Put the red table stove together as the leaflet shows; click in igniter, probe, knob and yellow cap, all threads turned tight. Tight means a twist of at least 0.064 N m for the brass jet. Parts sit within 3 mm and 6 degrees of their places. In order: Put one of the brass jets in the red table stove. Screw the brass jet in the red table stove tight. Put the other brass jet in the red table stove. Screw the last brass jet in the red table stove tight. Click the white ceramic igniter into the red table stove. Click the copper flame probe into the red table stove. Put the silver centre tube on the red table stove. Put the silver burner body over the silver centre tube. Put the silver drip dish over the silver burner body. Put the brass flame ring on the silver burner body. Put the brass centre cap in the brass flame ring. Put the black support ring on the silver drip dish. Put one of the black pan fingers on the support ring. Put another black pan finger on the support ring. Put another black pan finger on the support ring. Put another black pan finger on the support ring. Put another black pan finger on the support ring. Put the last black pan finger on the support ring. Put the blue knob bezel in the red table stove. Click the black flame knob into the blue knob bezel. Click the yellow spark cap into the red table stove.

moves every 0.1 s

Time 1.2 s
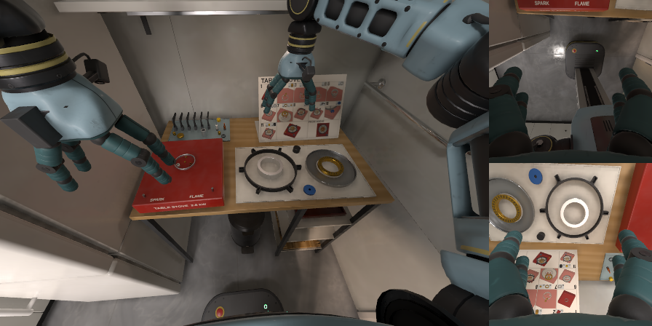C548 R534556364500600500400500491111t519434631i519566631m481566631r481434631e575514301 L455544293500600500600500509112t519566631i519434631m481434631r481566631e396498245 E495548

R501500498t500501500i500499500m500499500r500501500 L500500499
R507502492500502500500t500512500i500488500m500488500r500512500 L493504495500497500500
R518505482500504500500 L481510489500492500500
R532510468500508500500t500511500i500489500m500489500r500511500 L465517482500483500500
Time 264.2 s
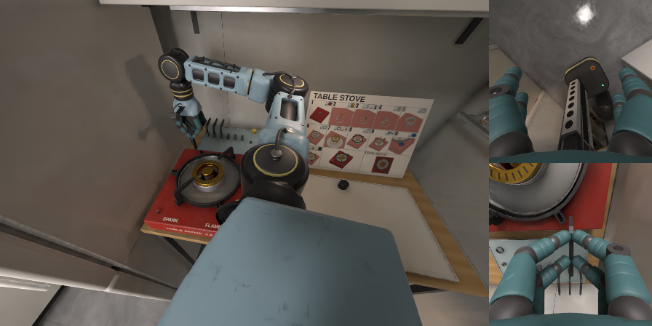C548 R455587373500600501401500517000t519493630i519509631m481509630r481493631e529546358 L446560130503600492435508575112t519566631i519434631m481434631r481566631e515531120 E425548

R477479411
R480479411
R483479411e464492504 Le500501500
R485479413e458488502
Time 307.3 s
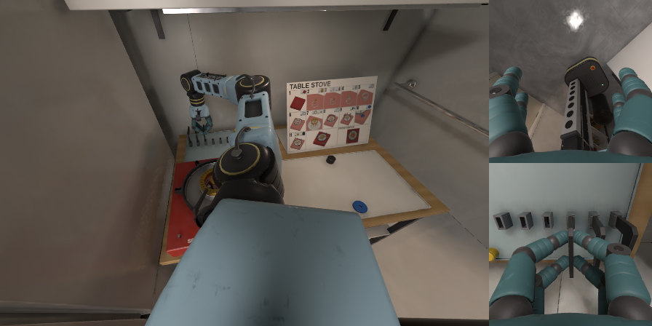C548 R455612413500600500401500484000t519492630i519509630m481509630r481493631e509548361 L461560123504600493424508565112t519566631i519434631m481434631r481566631e531531123 E417548

R499455482500510498500
R499453464499520496500
R498461443498531494500e523496498
R498472428497540493500e524498497
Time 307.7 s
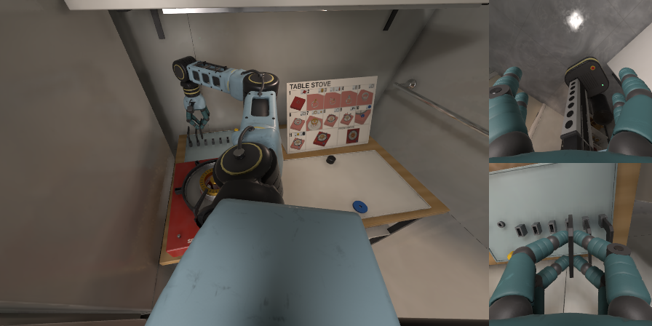C548 R454599405503600499400503500000t519492630i519509630m481509630r481493631e514545360 L461560123504600492424508565112t519566631i519434631m481434631r481566631e531531123 E417548

R498482418495547492500
R499487414494552492500
R500489412492554492500
R501490411491555493500
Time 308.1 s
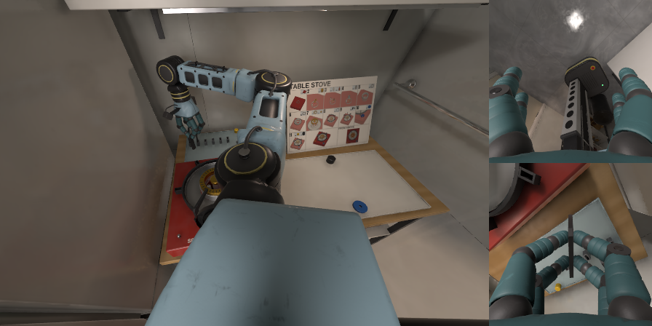C548 R453594380508599492413511549000t519492630i519509630m481509630r481493631e521545359 L461560123504600493424508565112t519566631i519434631m481434631r481566631e531531123 E417548

R502490410489554495500
R503490409489553496500e522501494
R502490410489548497500e521501493
R502492414490542498500
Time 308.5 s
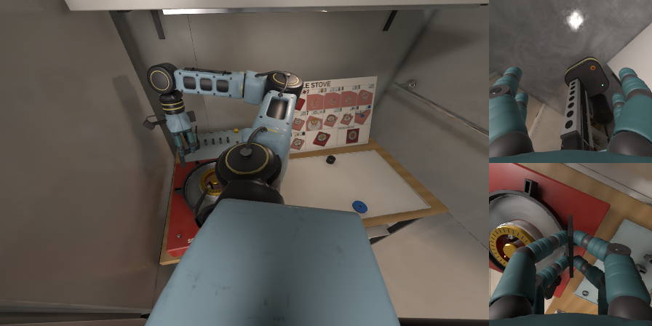C548 R453591353503598479453520586000t519492630i519509630m481509630r481493631e527545357 L461561123504600493424508565112t519566631i519434631m481434631r481566631e531531123 E417548

R501499428491533499500
R501505445493523499500
R500506466495514500500
R500504482
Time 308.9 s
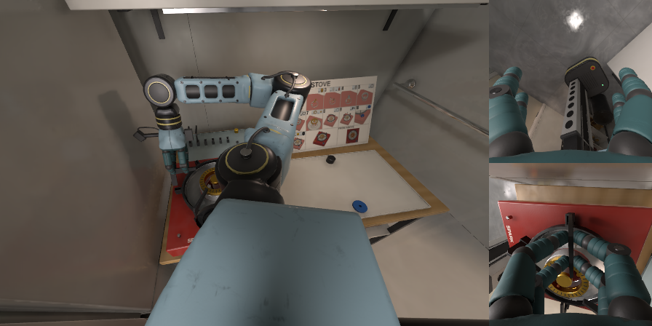C548 R453591334497596473479526594000t519492630i519509630m481509630r481493631e530544356 L461560123504600493424508565112t519566631i519434631m481434631r481566631e531531123 E417548

R500502492498503500500
Rt500512495m500477487
hold
hold
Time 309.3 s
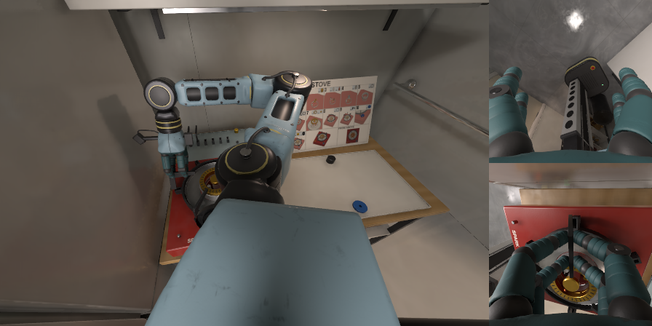C548 R453592332496596471482527594000t519492630i519508630m481509630r481493631e531544356 L461560123504600493424507565112t519566631i519434631m481434631r481566631e531531123 E417548

hold
hold
R500500500
R500501501
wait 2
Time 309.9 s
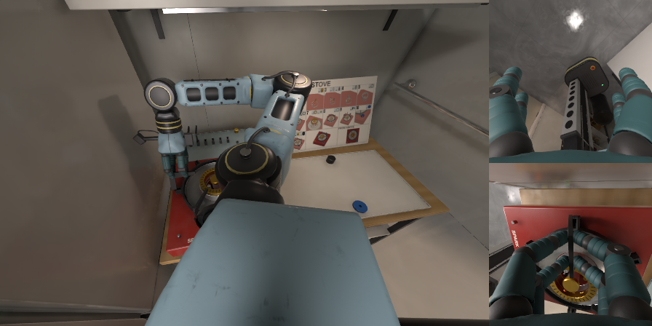C548 R453592332496596471482528594000t519492630i519508630m481509630r481493631e531544356 L461560123504600493424507565112t519566631i519434631m481434631r481566631e531531123 E417548

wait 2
R502501500
R503502501
R504503501
R504503502
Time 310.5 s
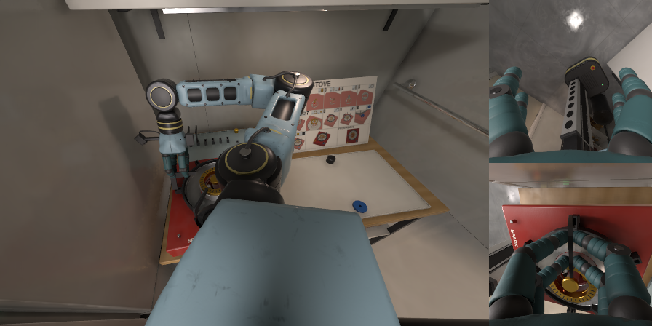C548 R454593332496596471482528594000t519492630i519508630m481509630r481493631e531544355 L461560123504600493424507565112t519566631i519434631m481434631r481566631e531531123 E417548

R503502503
R503502503
R503502503
R503503503501500500500
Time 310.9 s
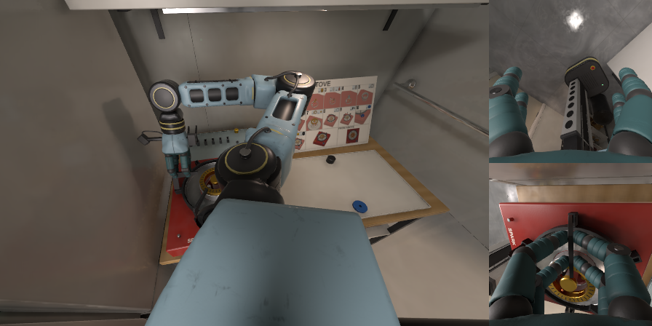C548 R455593333496596471482528594000t519492630i519508630m481509630r481493631e533543355 L461560123504600493424507565112t519566631i519434631m481434631r481566631e531531123 E417548

R502502500504500500500
R501501497508500499500
R500500492513500497500
R498500489517500495500
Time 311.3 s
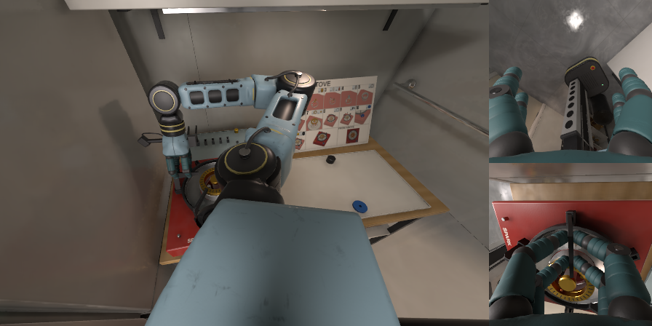C548 R455594333497597478482522596000t519492630i519508630m481509630r481493631e532543355 L461560123504600493424507565112t519566631i519434631m481434631r481566631e531531123 E417548

R497500487520500495500
R497501487520500495500
R497500491515500496500
hold
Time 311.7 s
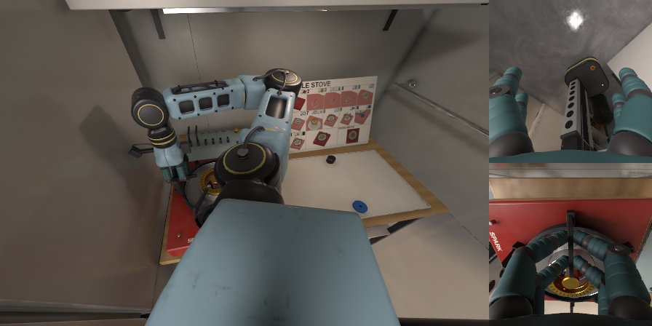C548 R454594330502600498483503598000t519492630i519508630m481509630r481493631e524543358 L461560123504600493424508565112t519566631i519434631m481434631r481566631e531531123 E417548

hold
hold
hold
hold
R501504500
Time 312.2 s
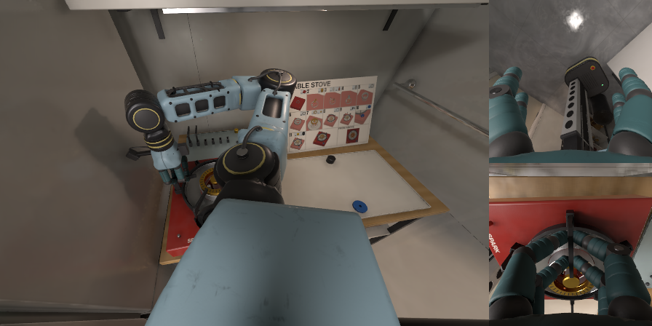C548 R454594329504600501483500599000t519492630i519508630m481509630r481493631e522544359 L461560123504600493424507565112t519566631i519434631m481434631r481566631e531531123 E417548

R501508499
R501508499
R501506498
hold
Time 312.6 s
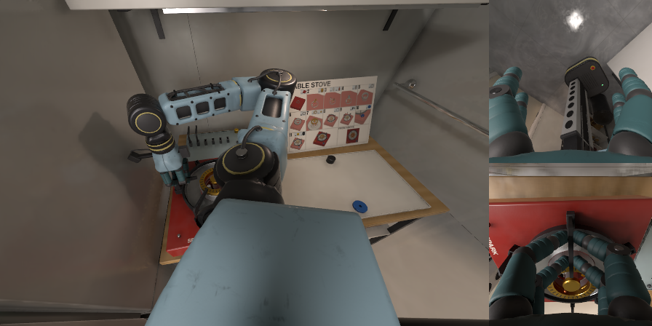C548 R454596329504600501483500599000t519492630i519508630m481509630r481493631e522543359 L461560123504600493424507565112t519566631i519434631m481434631r481566631e531531123 E417548

hold
hold
hold
R501500500
hold
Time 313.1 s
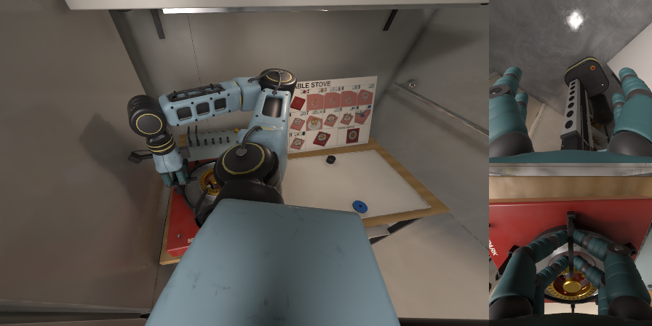C548 R454597329504600501483500599000t519492630i519508630m481509630r481493631e522543358 L461560123504600493424507565112t519566631i519434631m481434631r481566631e531531123 E417548

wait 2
R500500500t500509495i500483491m500482490r500516491
Rt500503499i500494498m500494498r500506498
Rt500499500i500501500m500501500r500499500
Rt500497500i500503500m500503500r500497500
Rt500495500i500505500m500505500r500495500
hold
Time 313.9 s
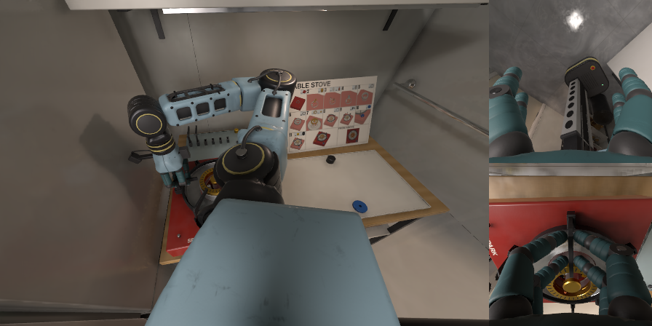C548 R454597329504600501483500599008t519488630i519512631m481513631r481489631e522543359 L461560123504600493424507565112t519566631i519434631m481434631r481566631e531531123 E417548

Rm500502500r500496500
Rt500498500i500502500m500501500r500497500
Rm500501500
Ri500501500
Rr500499500
Rm500501500
Rt500499501
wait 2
R499487505500497500500
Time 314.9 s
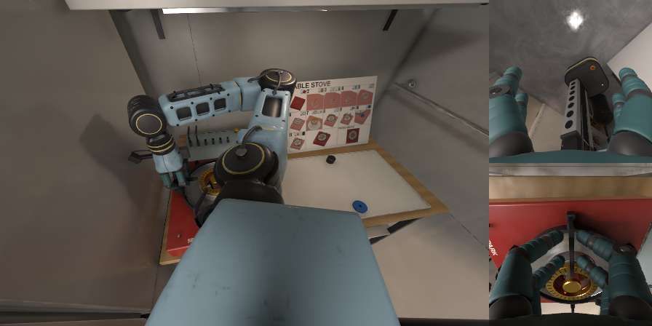C548 R454597329504600501483500599014t519484631i519515631m481516631r481485631e522543359 L461560123504600493424507565112t519566631i519434631m481434631r481566631e531531123 E417548

R498476514500492501500
R496479535500480501500e509503498
R494491556500469501500e512501496
R493504572500458501500e512500496
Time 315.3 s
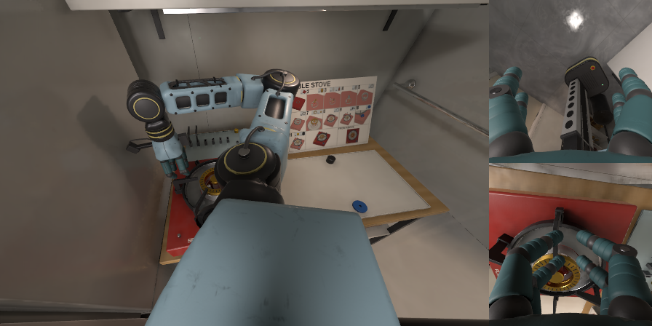C548 R453591337503600501467500594014t519484631i519515631m481516631r481485631e524544358 L461560123504600493424507565112t519566631i519434631m481434631r481566631e531531123 E417548

R493510580500451501500e510499497
R494511582500446501500e504500499
R495510583500444501500e497501501
R496508583500443501500e491502503
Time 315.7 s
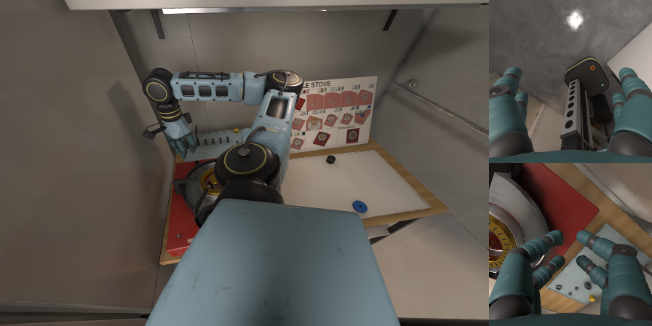C548 R451594358501600500428501570014t519484631i519515631m481516631r481485631e526544357 L461560123504600493424507565112t519566631i519434631m481434631r481566631e531531123 E417548

R496507584501444501500
R495507586501445501500
R494509587501449501500
R491512586501458500500
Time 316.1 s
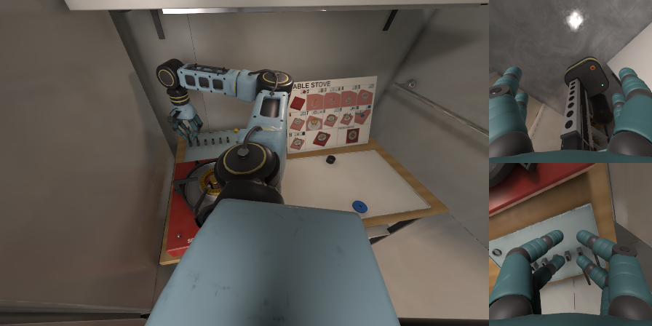C548 R449597388500600499401500511014t519484631i519515631m481516631r481485631e519545359 L461560123503600493424507565112t519566631i519434631m481434631r481566631e531531123 E417548

R490516580501469500500
R491523562501481500500
R493527542
R497522524
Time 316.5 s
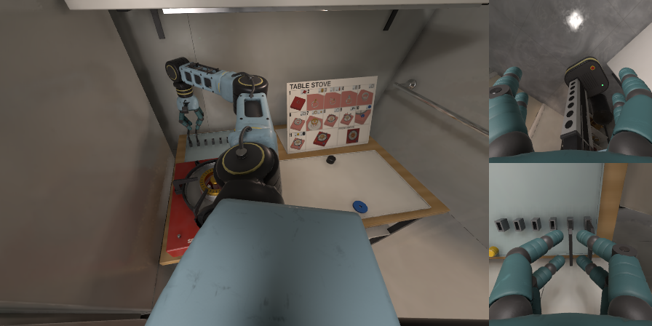C548 R446603409500600498401500484014t519484631i519515631m481516631r481485631e505548361 L461560123504600493424507565112t519566631i519434631m481434631r481566631e531531123 E417548

R499513511
hold
hold
hold
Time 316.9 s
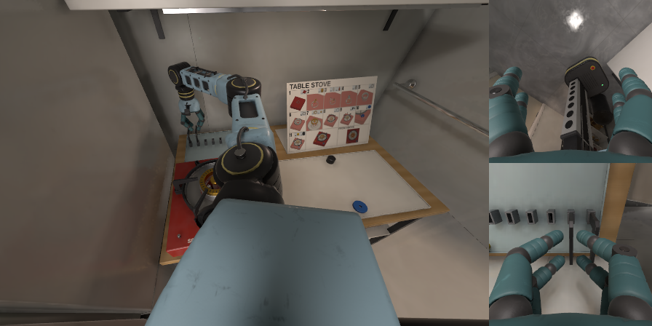C548 R446606412500600499401500483014t519484631i519515631m481516631r481485631e502549361 L461560123504600493424507565112t519566631i519434631m481434631r481566631e531531123 E417548

hold
R500507499
R500515499
R499520499
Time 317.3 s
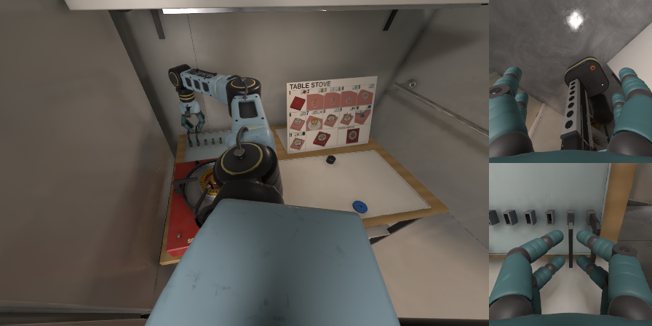C548 R446609412500600499401500483014t519484631i519515631m481516631r481485631e502549361 L461560123504600493424508565112t519566631i519434631m481434631r481566631e531531123 E417548

R500519500
R500513500
R500507499
hold
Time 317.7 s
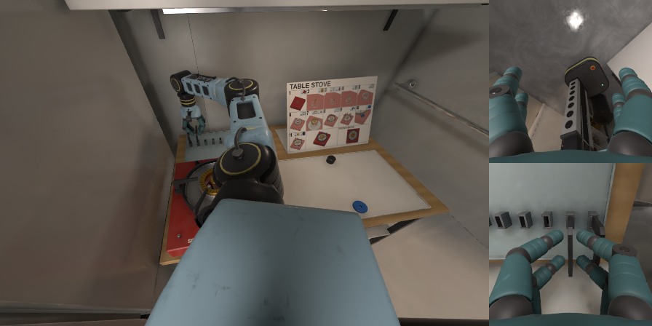C548 R446613412500600499401500483014t519484631i519515631m481516631r481485631e501550361 L461560123504600493424508565112t519566631i519434631m481434631r481566631e531531123 E417548

Rt500506500i500496500m500495500r500505500
hold
Rt500506500i500496500r500505500
Rt500506499i500496500m500495500r500505500
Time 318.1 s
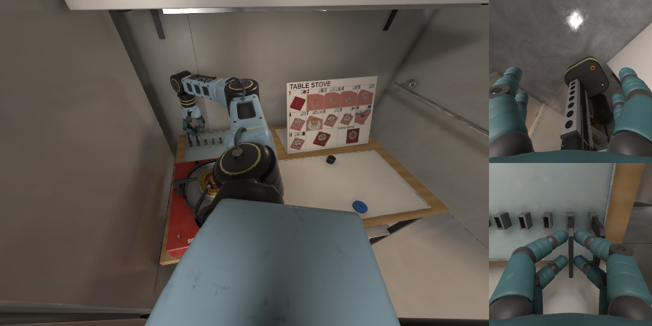C548 R446613412500600500401500483005t519490632i519511631m481511631r481489631e502550361 L461560123504600493424508565112t519566631i519434631m481434631r481566631e531531123 E417548

Rt500506499i500496500m500495500r500505500
Rt500501500i500500501r500505500
Rt500504498i500494497m500495497r500506497
Rt500510495i500485492m500486492r500514492
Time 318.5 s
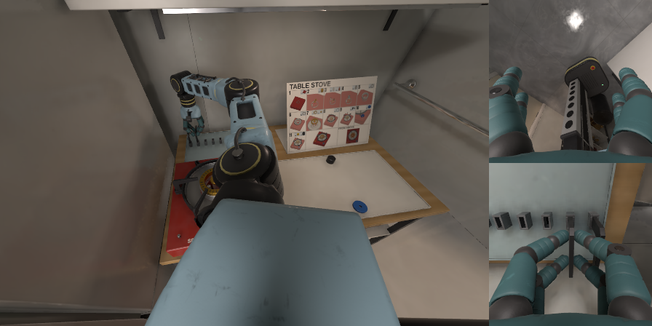C548 R446613412500600500401500483002t519492631i519511631m481510631r481491631e502550361 L461560123504600493424508565112t519566631i519434631m481434631r481566631e531531123 E417548

Rt500515492i500477487m500478487r500522487
Rt500515492i500477487m500477487r500522487
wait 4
R500498499
hold
hold
hold
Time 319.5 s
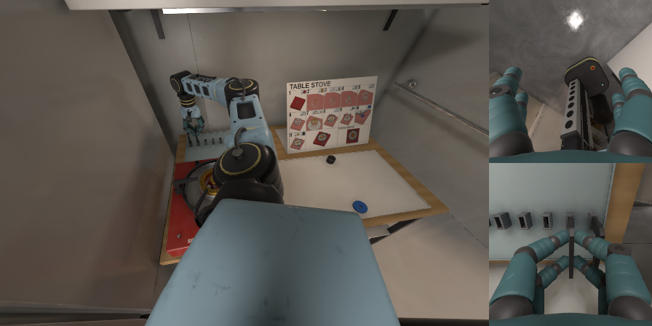C548 R446613412500600500401500483000t519493630i519509630m481509630r481493630e501550361 L461560123504600493424508565112t519566631i519434631m481434631r481566631e531531123 E417548

R501482499501502500500
R503468496501506500500
R512459487502520498500
R523461476502535497500
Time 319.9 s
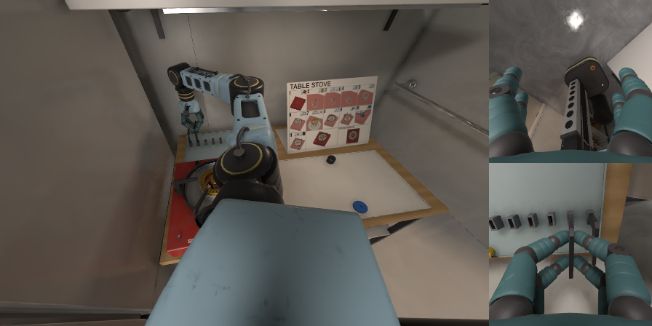C548 R447605410501600501400501494000t519493630i519509630m481509630r481493630e504548361 L461560123504600493424508565112t519566631i519434631m481434631r481566631e531531122 E417548

R531470468503547495500
R534478464502553494500e542492496
R533485463501555493500
R531488462500556493500
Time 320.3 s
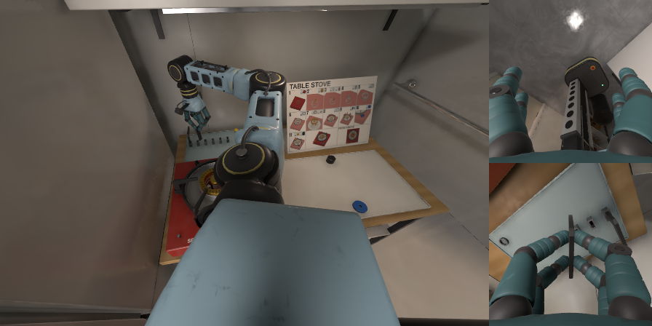C548 R457598400507600501412506546000t519493630i519509630m481509630r481493630e517545360 L461560123504600493424508565112t519566631i519434631m481434631r481566631e530531123 E417548

R527490462499556493500
R524490461498556493500
R520490460497557493500
R516490459496557493500
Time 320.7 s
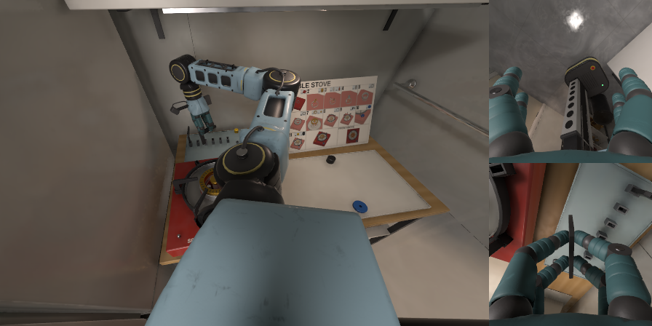C548 R464595388513599494454511588000t519493630i519509630m481509630r481493630e525543358 L461560123504600493424508565112t519566631i519434631m481434631r481566631e531531123 E417548

R512490459495557494500e516501495
R508491458494556495500e517502494
R504491456493556496500e518501493
R500491454492556497500
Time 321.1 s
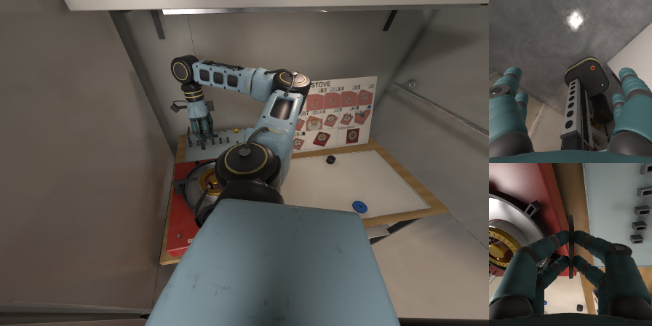C548 R466592375510598482511517598000t519493630i519509630m481509630r481493630e530544356 L461560123504600493424508565112t519566631i519434631m481434631r481566631e531531123 E417548

R497490451492556498500
R495490449492555498500
R495495451492549499500
R495501457493540500500
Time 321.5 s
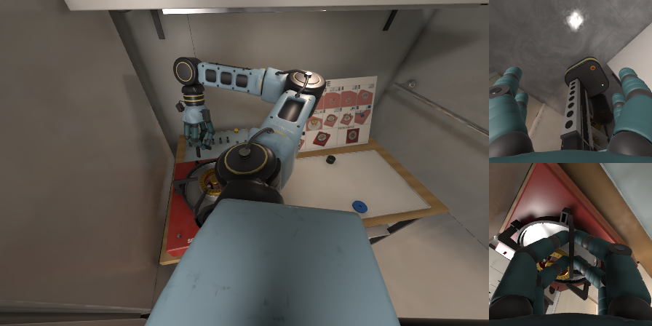C548 R465590360498596472561523576000t519493630i519509630m481509630r481493630e537542352 L461560123504600493424508565112t519566631i519434631m481434631r481566631e531531123 E417548

R496504471495527501500
R497503483
hold
hold
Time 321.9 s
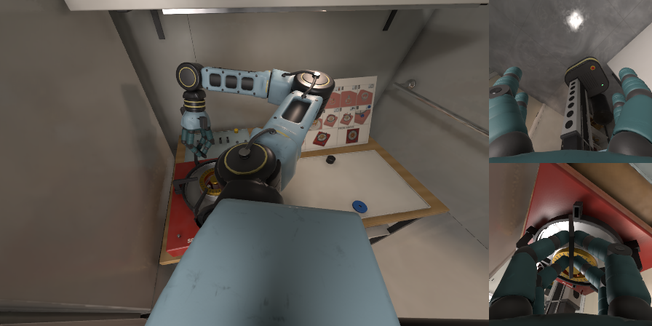C548 R464590355492595470573526563000t519493630i519509630m481509630r481493630e541542350 L461560123504600493424507565112t519566631i519434631m481434631r481566631e530531123 E417548

R500500499
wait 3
R500500500
R500501500
hold
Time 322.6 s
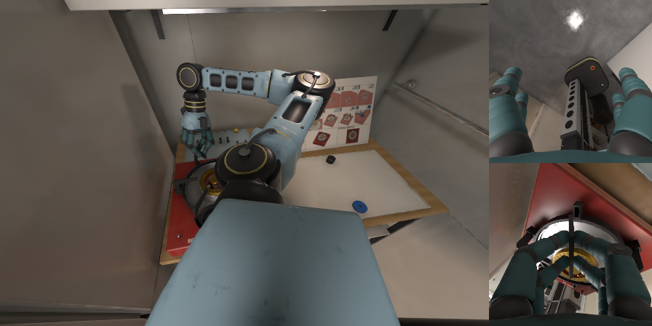C548 R464591354492595470574526562000t519493630i519509630m481509630r481493630e541542350 L461560123504600493424507565112t519566631i519434631m481434631r481566631e531531123 E417548

hold
hold
R500500502
R500500503
R500501504
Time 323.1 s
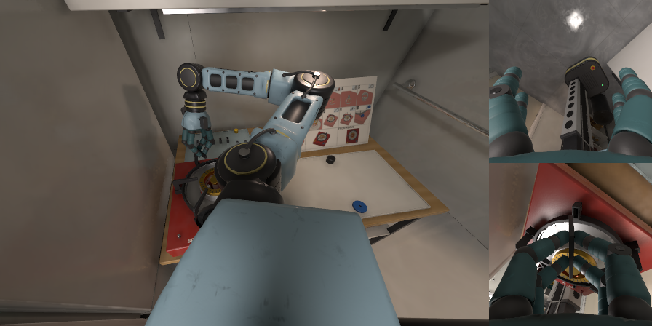C548 R464591355492595470574526563000t519493630i519509630m481509630r481493630e541542350 L461560123504600493424507565112t519566631i519434631m481434631r481566631e531531123 E417548

R501501504
R501502504
R500502504
R500502505e499504501
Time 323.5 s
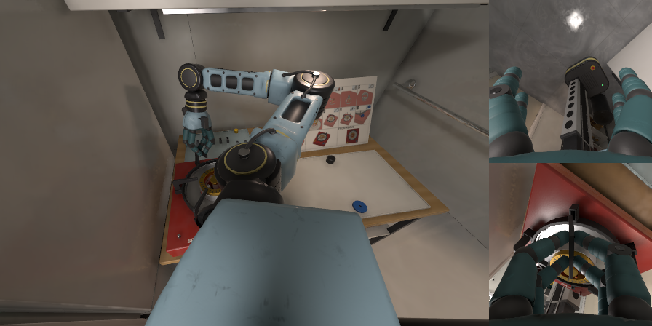C548 R464592356492595470574526562000t519493630i519509630m481509630r481493630e541542350 L461560123504600493424507565112t519566631i519434631m481434631r481566631e531531123 E417548

R500502505
R500502504
R500503503501500499500
R498503500505500498500
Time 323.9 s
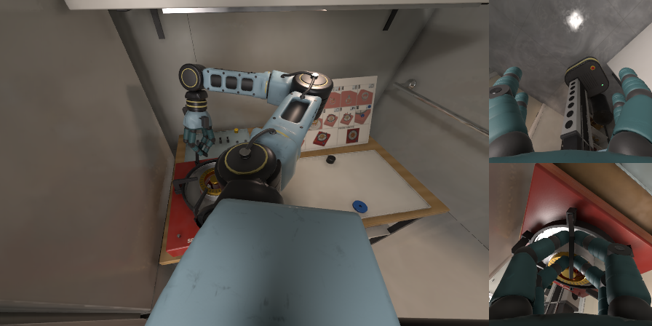C548 R464592358492595470574526563000t519493630i519509630m481509630r481493630e541542350 L461560123503600493424507565112t519566631i519434631m481434631r481566631e530531123 E417548

R497503496510500497500
R495503492515500495500t500513493i500477487m500477487r500521488
R494504489518500493500
R494505487519500492500
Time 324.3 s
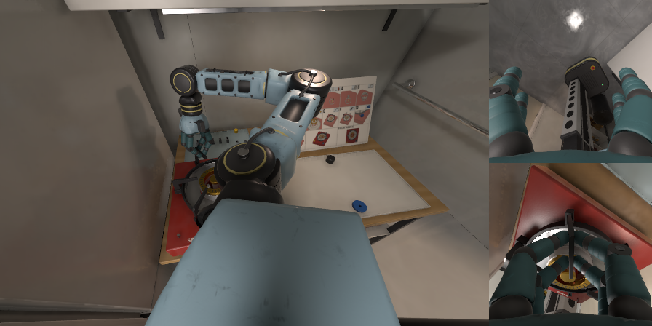C547 R463593356498599485575512565000t519493630i519509630m481509630r481493630e539541351 L461560123503600493424507565112t519566631i519434631m481434631r481566631e530531123 E417548

R494506488519500492500
R495506491514500494500
hold
hold
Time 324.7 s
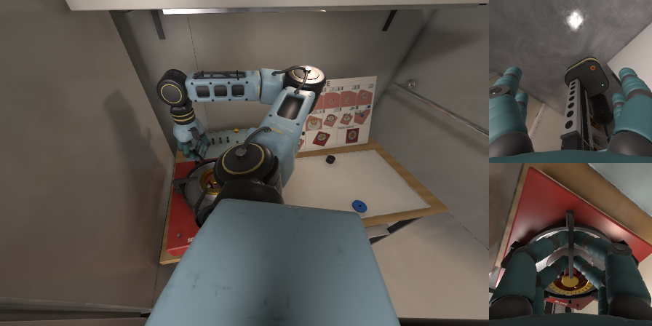C547 R462593354503600500575498566000t519493630i519509630m481509630r481493630e536540353 L461561123503600493424507565112t519566631i519434631m481434631r481566631e530531123 E417548

hold
hold
hold
R500499501
R500494501498500500500
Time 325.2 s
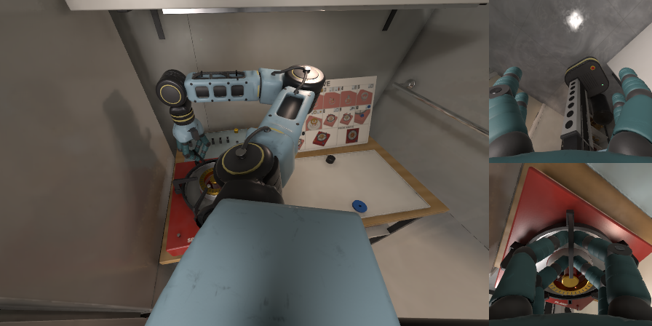C547 R462593353504600500575497566000t519493630i519509630m481509630r481493630e536540353 L461560123503600493424507565112t519566631i519434631m481434631r481566631e530531123 E417548

R501493502494500502500
R502493503489500504500
R504495503485500506500
R505496504482500507500e512506494
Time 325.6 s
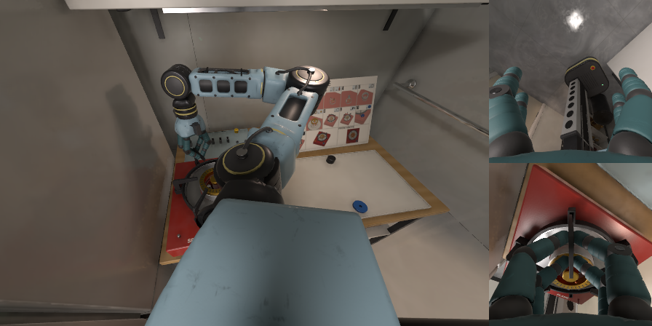C548 R463591354500599489575508566000t519493630i519509630m481509630r481493630e538540352 L461560123504600493424507565112t519566631i519434631m481434631r481566631e531531123 E417548

R504497504481500507500
R504498504482500507500
R503499503487500505500
hold
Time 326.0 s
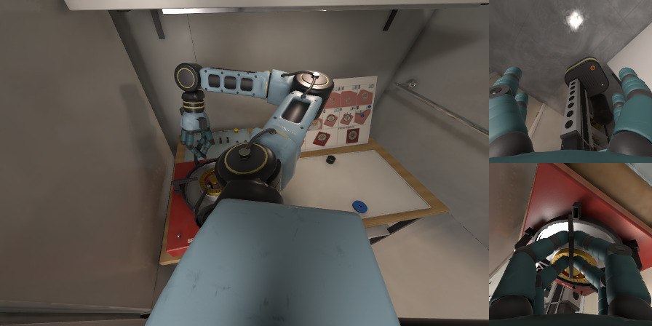C548 R464591354493596471574524563000t519493630i519509630m481509630r481493630e541542350 L461560123504600493424507565112t519566631i519434631m481434631r481566631e531531123 E417548

hold
hold
hold
R500500501
R500501502
